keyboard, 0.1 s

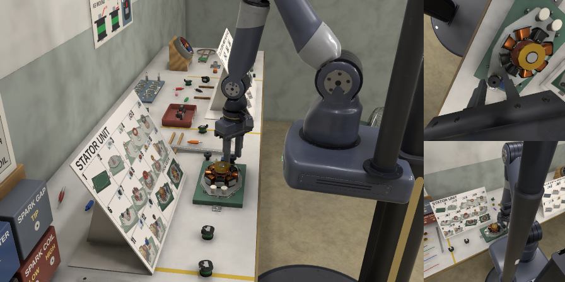R 72 620 1115, 0 100 0, -75 0 -66, 35. Base. Camera 1483, 1 46 89, 100 -2 0

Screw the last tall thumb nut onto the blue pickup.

> r2 q1
